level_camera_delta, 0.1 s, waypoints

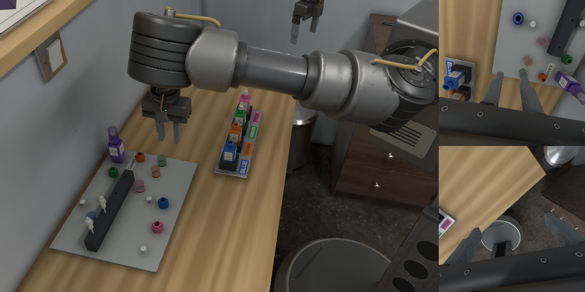R 308 611 1231, 0 100 0, 68 0 73, 110. L -111 654 732, 0 100 1, -97 0 23, 30. Base. Camera 815, 2 68 73, 100 -3 0

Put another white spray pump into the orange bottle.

R501500500 L435503431499500500501 B500500500
